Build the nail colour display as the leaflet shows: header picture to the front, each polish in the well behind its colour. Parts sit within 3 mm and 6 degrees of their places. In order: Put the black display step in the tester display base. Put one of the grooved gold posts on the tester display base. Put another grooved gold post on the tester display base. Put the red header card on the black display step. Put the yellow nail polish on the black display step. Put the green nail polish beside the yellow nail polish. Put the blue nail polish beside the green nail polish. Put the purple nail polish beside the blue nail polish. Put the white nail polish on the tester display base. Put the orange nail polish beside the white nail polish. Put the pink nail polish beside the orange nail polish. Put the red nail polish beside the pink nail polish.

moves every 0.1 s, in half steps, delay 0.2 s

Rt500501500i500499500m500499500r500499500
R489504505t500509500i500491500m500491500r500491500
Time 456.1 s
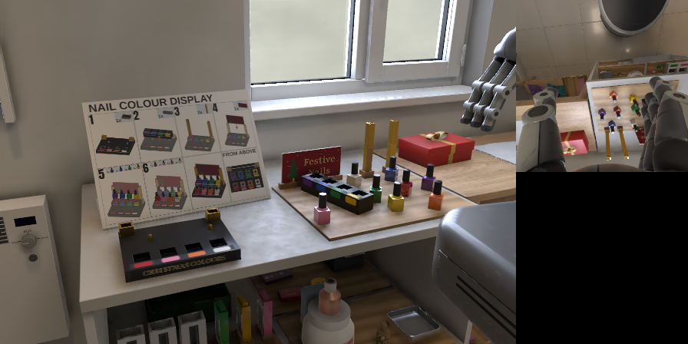C520 R629550464500600500402500479152t500408676i530590678m500590678r470590678e605436379

R473512514t500512500i500488500m500488500r500488500
R451524528500498500500t500511499i500489499m500489499r500489499
R431534537500494500500t500508499i500490499m500490499r500490499
R418542544500490503500t500507500i500489500m500489500r500489500
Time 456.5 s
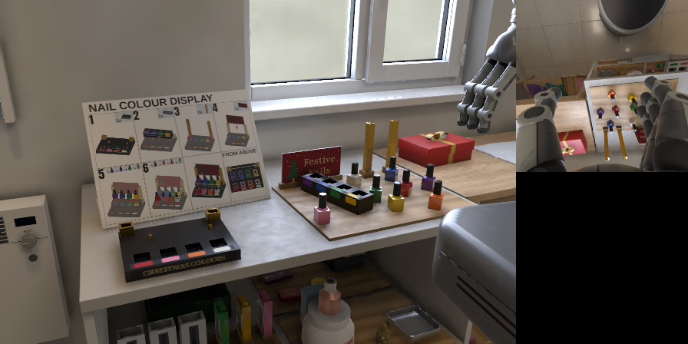C520 R623553467500600500402500478137t500418676i530578678m500578678r470578678e605437382

R413544547500488503500t500507500i500488500m500488500r500488500
R412544548500484503500t500507500i500488500m500488500r500488500
R412544548501482504500t500507500i500488500m500488500r500488500
R413544547501482504500t500508499i500488500m500488500r500488500
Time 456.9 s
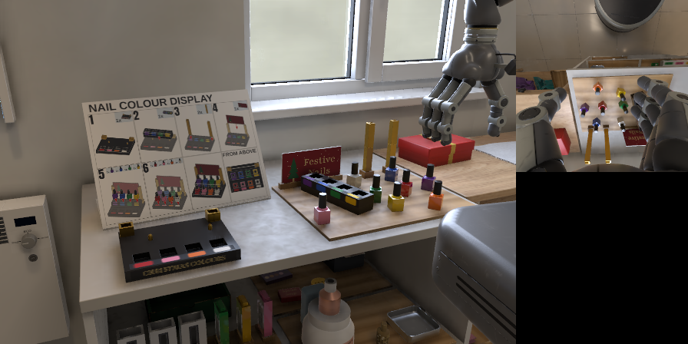C520 R604562477498600498405498469116t500426676i530565678m500565678r470565678e602442393

R413544547501484504500t500508499i500488500m500488500r500488500
R412544548500484503500t500509499i500489500m500489500r500489500
R410544547500482503500t500510500i500495500m500495500r500495500
R413544547501482504500t500511500i500496500m500496500r500496500
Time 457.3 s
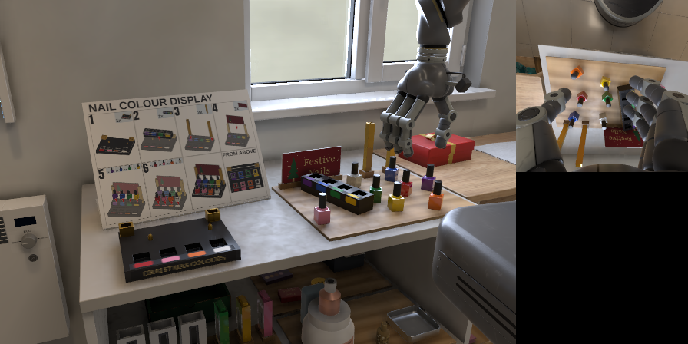C520 R584572488496600497410495457093t500435676i530551678m500551678r470551678e597451407

R413544547501482504500t500511500
R412544548501484504500t500499500i500499500m500499500r500499500
R412544548500486503500t500507500i500495500m500495500r500495500
R419546545501488502500t500504500i500499500m500499500r500499500
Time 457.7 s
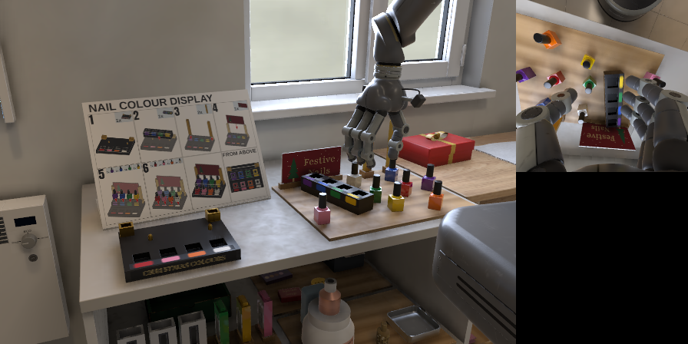C520 R564582498494600495416492446080t500445676i530548678m500548678r470548678e591464419

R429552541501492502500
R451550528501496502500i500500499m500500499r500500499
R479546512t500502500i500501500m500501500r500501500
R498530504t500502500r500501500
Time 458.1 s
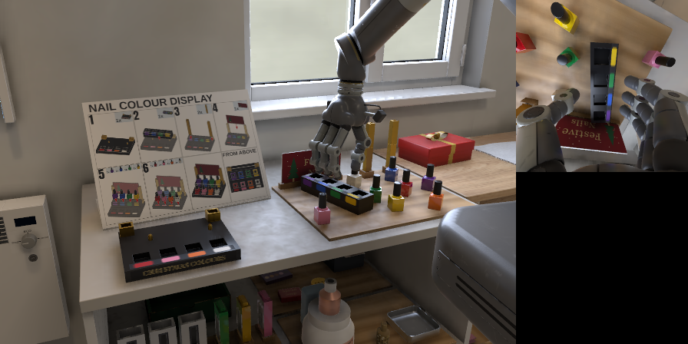C520 R549594506494600493420491440075t500448676i530547678m500547678r470547678e582478428

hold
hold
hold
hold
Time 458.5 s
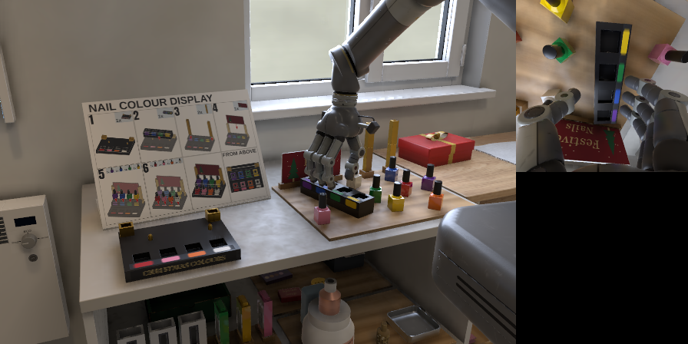C520 R548598507493600494420491440074t500450676i530547678m500547678r470547678e582480430

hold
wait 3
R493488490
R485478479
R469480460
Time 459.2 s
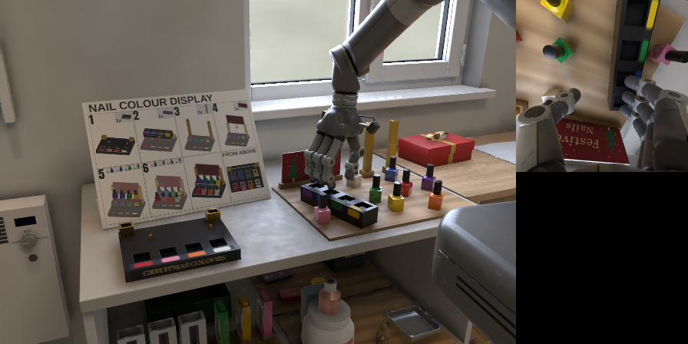C520 R548597507493600494420491440074t500450676i530547678m500547678r470547678e582479429

R459492449502500499500
R469510463
R487522485
R499520498
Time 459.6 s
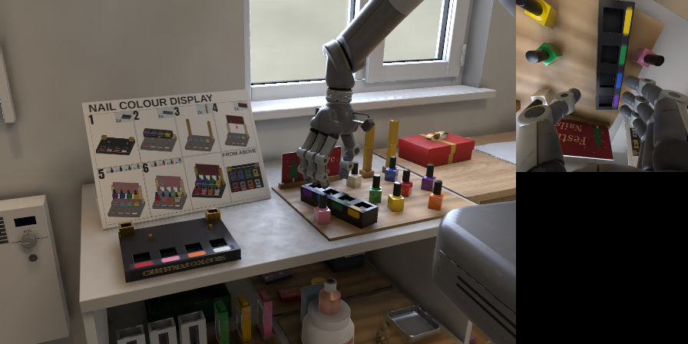C520 R541594498494600496420492440074t500450676i530547678m500547678r470547678e579473425

hold
hold
hold
R500500500
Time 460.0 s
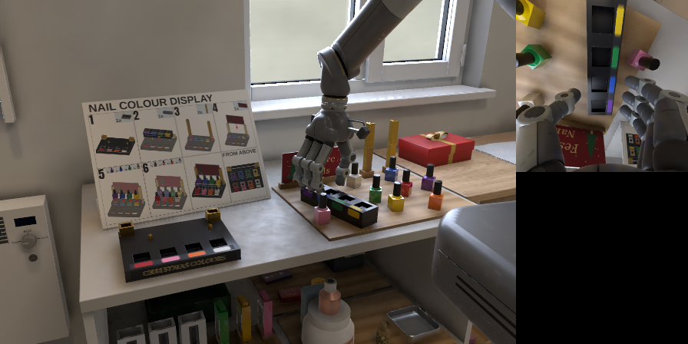C520 R541597497494600495420492440074t500450676i530547678m500547678r470547678e579474425

hold
hold
R500518500500502503500t500505500i500495500m500495500r500495500
R501536502
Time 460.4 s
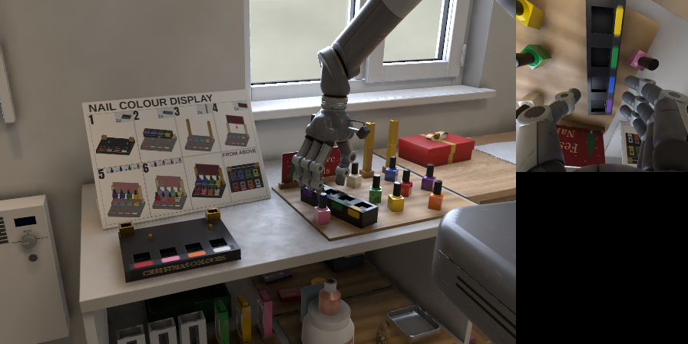C520 R540597497494600495420492440074t500450676i530547678m500547678r470547678e579474425

R501542502t500505500i500495500m500495500r500495500
R500536500t500505500i500495500m500495500r500495500
R500520500t500505500i500495500m500495500r500495500
Rt500505500i500495500m500495500r500495500
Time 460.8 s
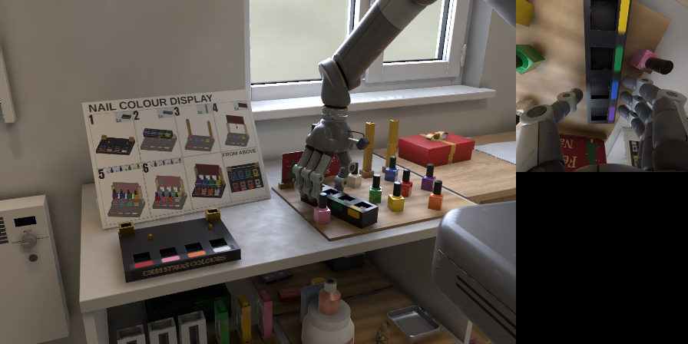C520 R540605497493600495420491441064t500455676i530542678m500542678r470542678e579478428

Rt500505500i500495500m500495500r500495500
Rt500505500i500495500m500495500r500495500
Rt500505500i500495500m500495500r500495500
Rt500505500i500495500m500495500r500495500
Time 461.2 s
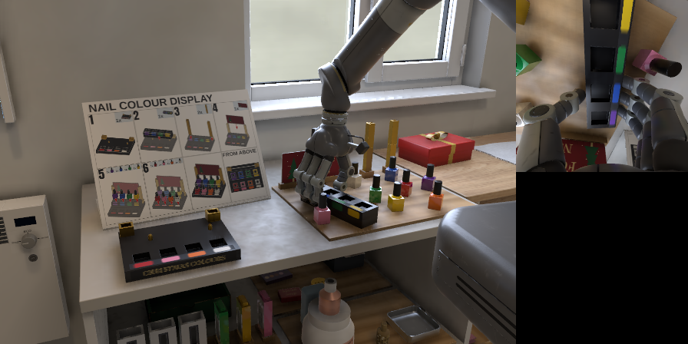C520 R540606497492600495420491441053t500460676i530537678m500537678r470537678e579479428

Rt500505499i500498500m500498500r500498500
R500496500t500516496i500492498m500492498r500493498
R502480499t500527491i500487496m500487496r500487496
R499456498t500529490i500485496m500485496r500485496
R493428497t500530490i500484496m500484496r500485496
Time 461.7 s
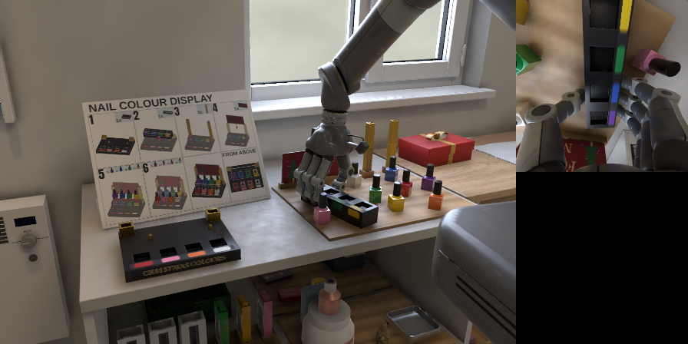C520 R541605497492600495420491441049t500462676i530534678m500534678r470534678e579478428

R479412495500498500500
R454418486499492498500
R426436479499484498500
R405462474499472498500e452498488
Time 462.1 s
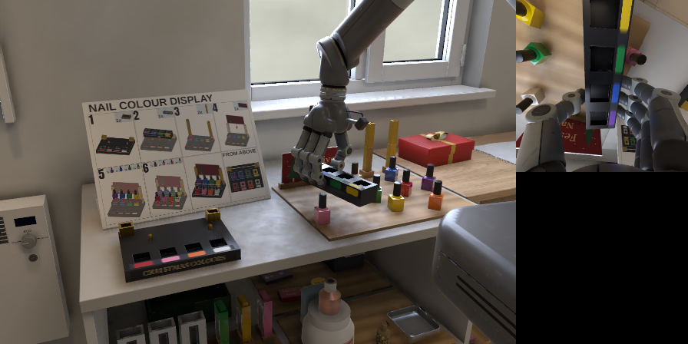C520 R536588496493600495421491439048t500463675i530534678m500534678r470534678e578469422

R399482471499462498500e447512494
R396492468500458500500
R398494464500456500500
R401496460500456500500
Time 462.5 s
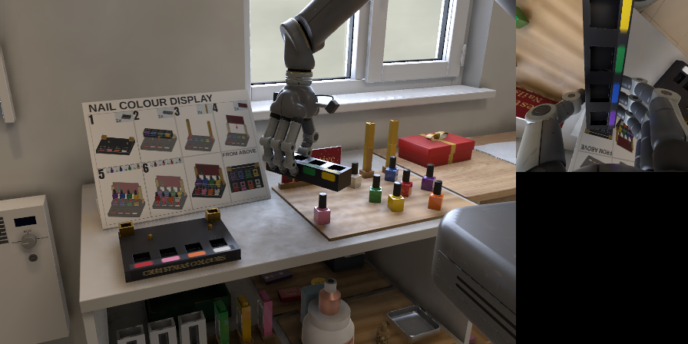C520 R514582489495600494440492420048t500463675i530534678m500534678r470534678e568470420

R401500457500458500500
R402504455500456500500
R403504453500456500500
R407506448500456500500
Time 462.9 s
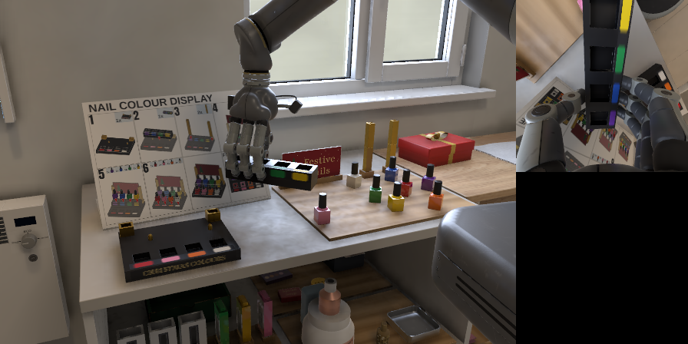C520 R492582480497600492471492405048t500463675i530534678m500534678r470534677e557476419

R409510444500456500500
R409514442500456500500
R411516440500456500500
R414518438500460500500
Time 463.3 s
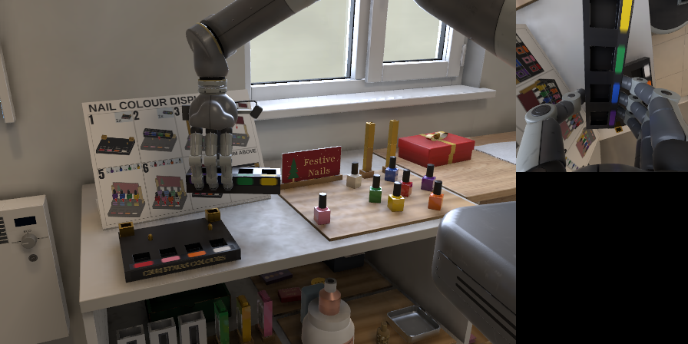C520 R471585467500600491505491400048t500463675i530534678m500534678r470534677e544483416

R418518436501464502500
R420518436501474502500
R429520442500484500500
R455526464
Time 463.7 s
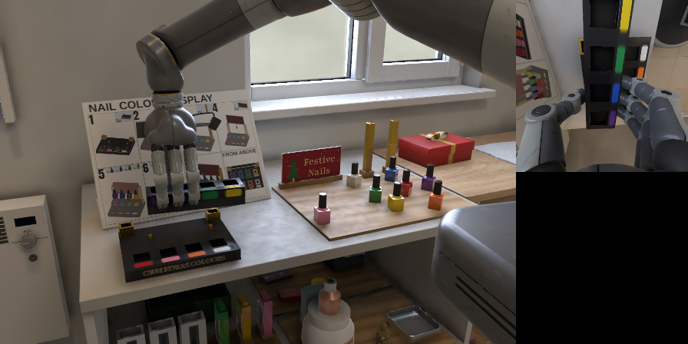C520 R452589453502600492532492405048t500463675i530534678m500534678r470534677e532491410

R480528485501498502500
R498518497
hold
hold
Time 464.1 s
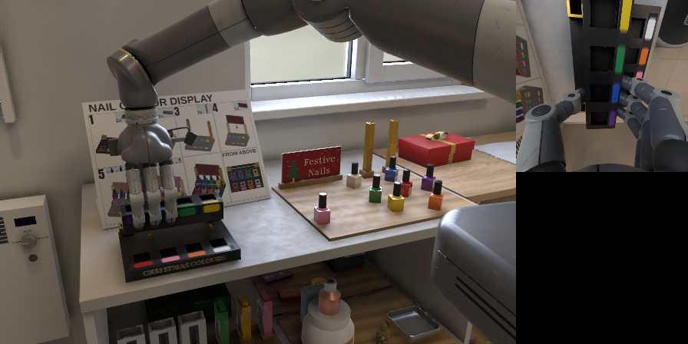C520 R446594448503600492535492407048t500463675i530534678m500534678r470534677e527496408

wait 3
R500498500
hold
hold
R502512499500500497500
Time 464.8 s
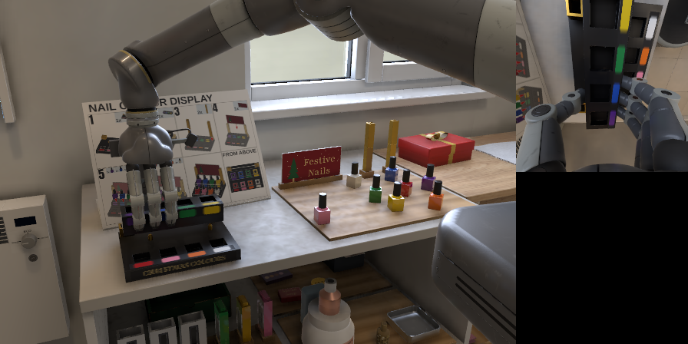C520 R446594448502600492535492407048t500463675i530534678m500534678r470534677e527496408

R503524498501500494500
R500524497
R500518497
R502518499
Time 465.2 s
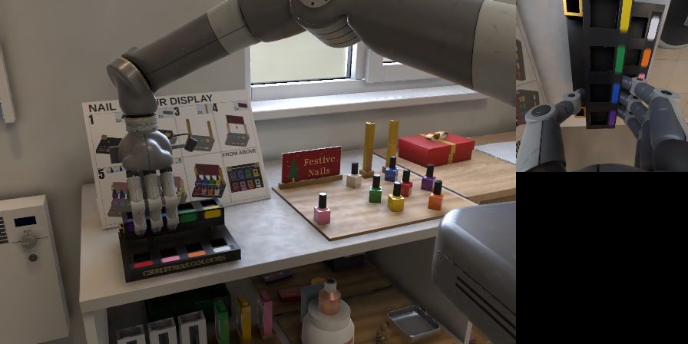C520 R446598448505600492534491407048t500463675i530534678m500534678r470534677e526499408

R500520500
R500514500
hold
hold
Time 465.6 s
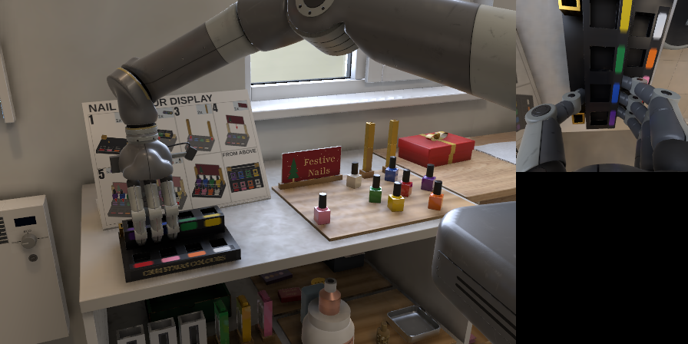C520 R446602448505600492535491407048t500463675i530534678m500534678r470534677e525501408

Rt500515496i500492498m500492498r500492498
Rt500499500i500499500m500499500r500499500
Rt500498500i500501500m500501500r500501500
Rt500498500i500503500m500503500r500503500
Rt500497500i500504500m500504500r500504500
R500502500t500494500i500508500m500508500r500508500
Rt500493500
Rt500496500
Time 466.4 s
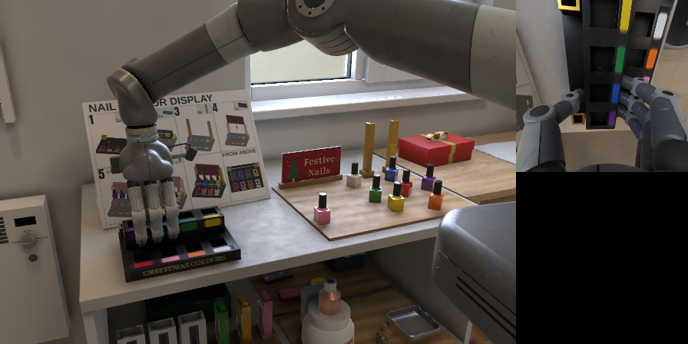C520 R446602448505600493535491407055t500459675i530538678m500538678r470538678e525501408

hold
hold
R500492500
R500476500
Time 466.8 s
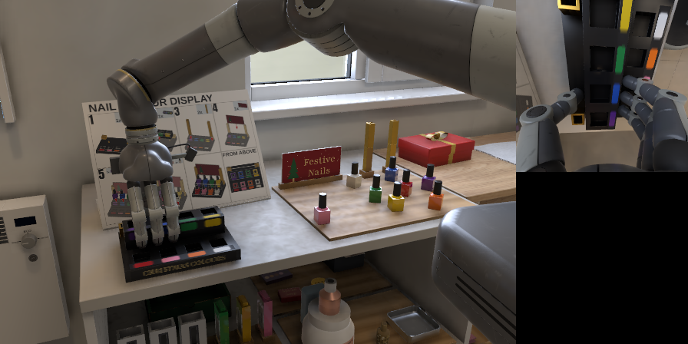C520 R446602448505600493535491407065t500455675i530543678m500543678r470543677e525501408

R503460500
R503448500
R511448509
R531458522
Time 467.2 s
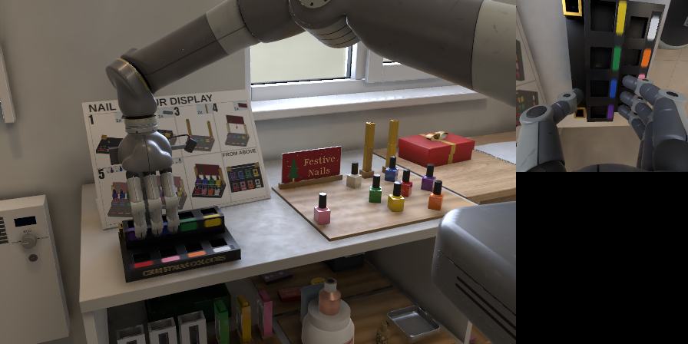C520 R447594448504600493535492407065t500455675i530543678m500543678r470543677e526496408

R540472528500500500500
R533484526
R519492513
hold
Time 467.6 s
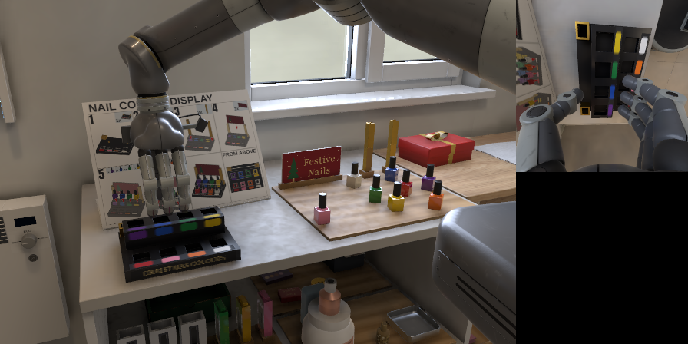C520 R453588453504600493535492407065t500455675i530543678m500543678r470543677e532490410

hold
R500500500
hold
Rt500497501i500505501m500503501r500505502
Rt500487504i500519502m500514503r500521503
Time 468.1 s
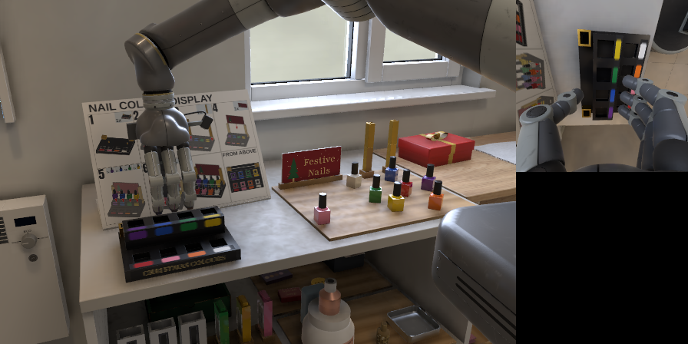C520 R454587454504600493535492407065t500455675i530543678m500543678r470543677e532489410

Rt500469504i500555495m500529503r500546500
Rt500459501i500564486m500535501r500565486
Rt500464497i500552484m500534497r500559478
Rt500476496i500528486r500532484
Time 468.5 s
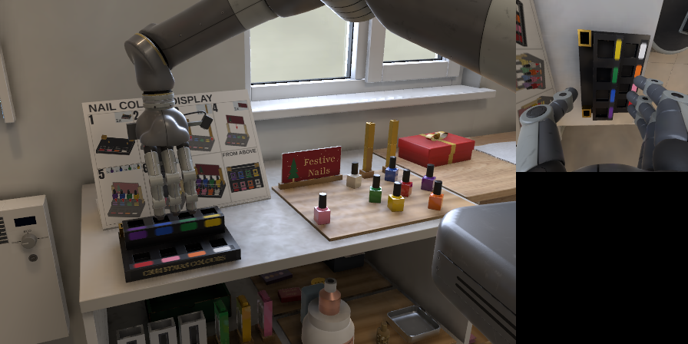C520 R454587454505600493535492407115t500430680i530589677m500569682r470586679e532489410

Rt500490497i500514491r500516489
Rt500496498i500511491m500504499r500508493
Rt500499499i500509493
R506494505t500507499m500491500
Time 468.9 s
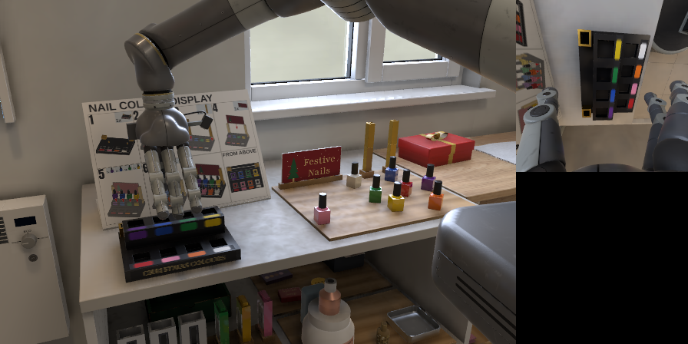C520 R454587454505600493535492407152t500409677i530619661m500590678r470621660e532489410

R516482513t500511500m500488500
R536474526500508500500t500511500m500489500
R561478545500522500500t500509499m500490499
R577484556500536497500t500508500m500489500
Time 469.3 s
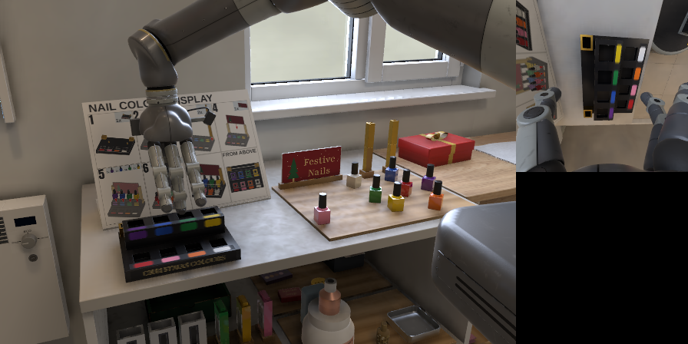C520 R458584457504600493532492406138t500418677i530625656m500579678r470624657e535486411

R578488558500552497500t500507500m500489500
R569488552500562497500t500507500m500488500
R560488543499562496500t500507499m500488500
R554490538499562496500t500507499m500488500
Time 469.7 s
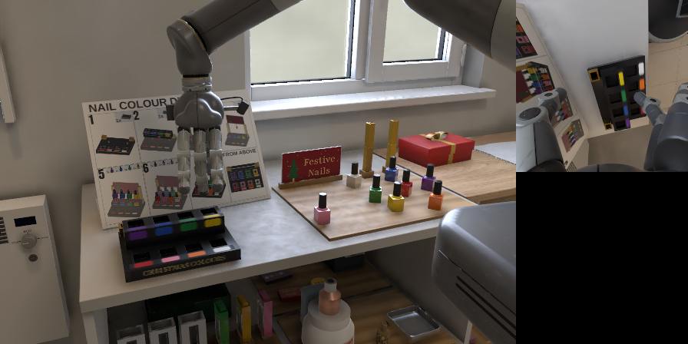C520 R474581469503600492495492400117t500426677i530625657m500566678r470624657e545480415

R548490537498564497500t500508499m500488500
R548490537498564497500t500508500m500488500
R548492537500562497500t500509500m500488500
R547492535499562498500t500509500m500488500
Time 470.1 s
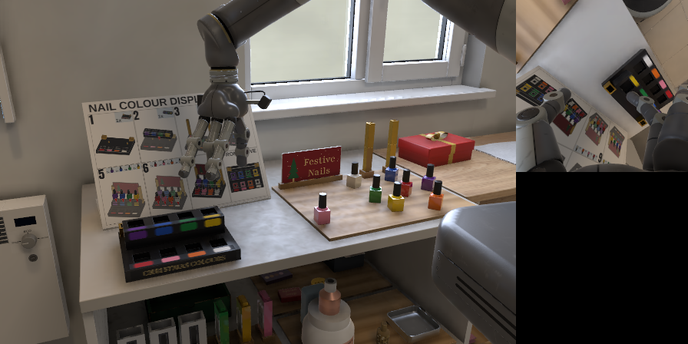C520 R486579477501599490448492415095t500434676i530625657m500552678r470624657e550478417

R549490534498564497500t500510500m500488500
R550490536496564498500t500510500m500488500
R548490537497564500500t500510500m500488500
R550492536499564498500t500511500m500495500
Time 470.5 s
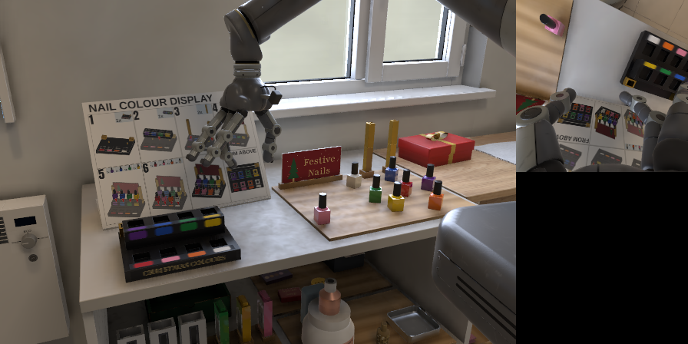C520 R496577485498599488413492451071t500444676i530625657m500538678r470624657e554477418

R549492534497562500500t500512500m500495500
R549492534497562500500t500512500
R549492534497564500500t500512500
R549492534497564502500t500512500
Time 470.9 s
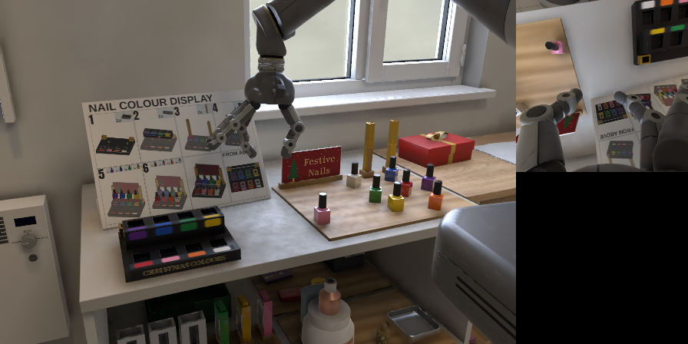C520 R507575493493599489400492498051t500456676i530625657m500531678r470624657e559475420

R550490536497564502500t500506499i500498501m500489497r500498502
R549490534498562501500t500503500i500499500m500499500r500501500
R547490535498562501500t500505499m500494499r500500501
R546490534497564502500t500502500i500502499m500505501r500501499
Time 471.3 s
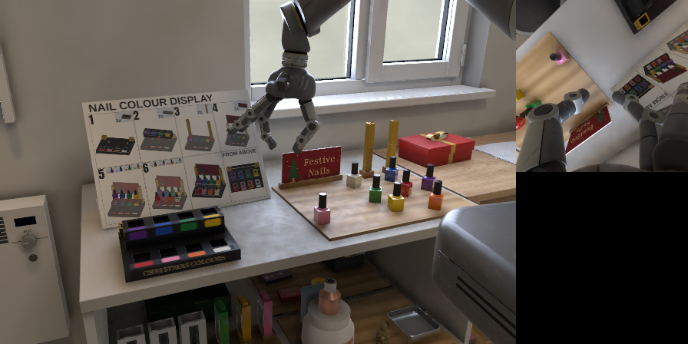C520 R518573501487599492412492547035t500466676i530623658m500524677r470624657e564473421

R549492534498564504500t500502500
R549492534500564503500
R549490534500564503500
R546490534500562503500
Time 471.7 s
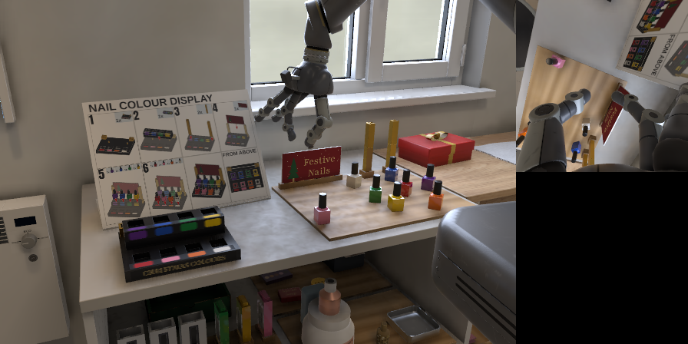C520 R528571509482598498446492584037t500468676i530625656m500528678r470625657e568472421

R548492532501562504500
R548492532501564504500
R549490534501564504500
R547492535502564503500
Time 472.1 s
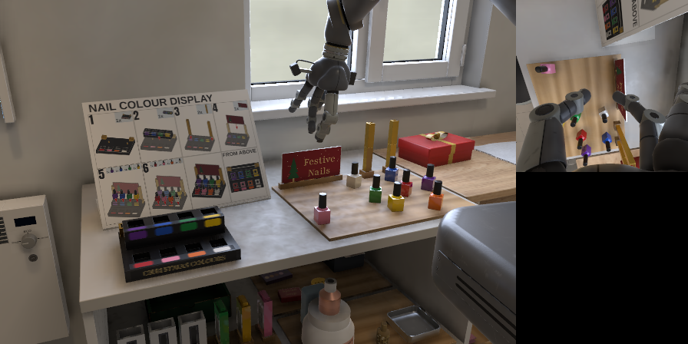C520 R539569517481598507492492599038t500468676i530625657m500529678r470625656e570470420

R546492534502564503500e488496494
R545490532502564503500
R544490535502562503500
R548492537504562502500
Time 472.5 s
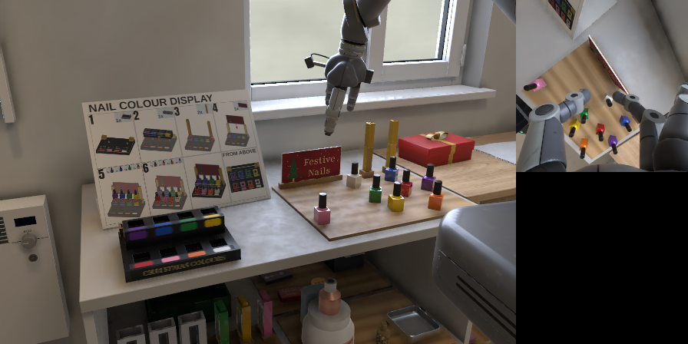C520 R549567525484597516542492591038t500468676i530625657m500529678r470625656e569469420

R551492537504564502500
R557488543503562500500
R568486550503560500500
R574488556504550502500
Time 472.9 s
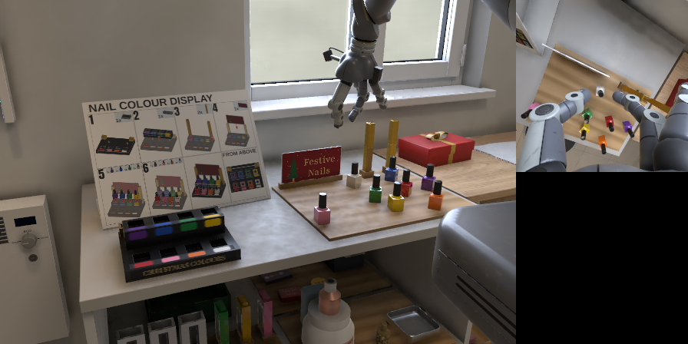C520 R561565534492597524580491560038t500468676i530625657m500529678r470625656e567473421

R575488557504536499500
R561498545502520499500
R533518526
R511522509503502500500
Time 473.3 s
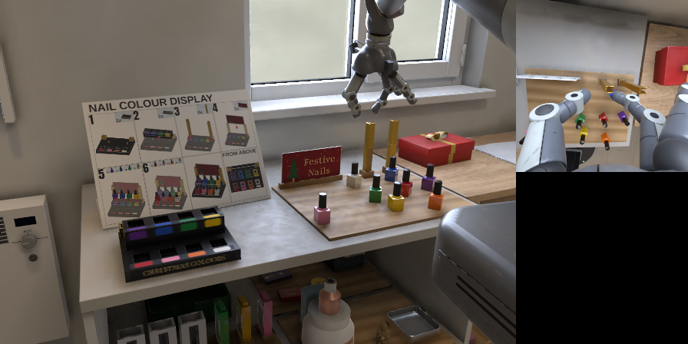C520 R576563545499596526593491534038t500468676i530625657m500529678r470625656e572483429

R501510502
hold
hold
hold
